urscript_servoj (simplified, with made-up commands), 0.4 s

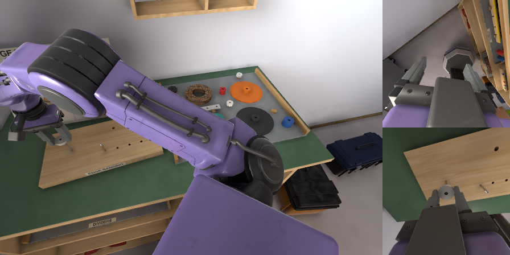R joints 127 -13 -5 65 34 -74 67, 624 -173 904, 0 0 -100, -70 -71 0, 39. L joints 165 -12 -11 120 35 -57 -6, 428 277 950, 0 0 -100, 0 -100 0, 94. Torso joints 674. Base. Head -62 51. Camera 86 -67 1385, 30 -56 -77, -88 -47 0
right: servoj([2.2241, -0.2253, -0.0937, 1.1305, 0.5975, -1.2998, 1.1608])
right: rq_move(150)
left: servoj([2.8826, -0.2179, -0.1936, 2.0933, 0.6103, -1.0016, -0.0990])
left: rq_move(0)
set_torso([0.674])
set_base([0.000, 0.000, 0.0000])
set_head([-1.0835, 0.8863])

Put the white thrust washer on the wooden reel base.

right: servoj([2.2035, -0.2273, -0.0959, 1.1322, 0.5914, -1.2718, 1.1504])
right: rq_move(253)
set_base([0.000, 0.000, 0.0003])
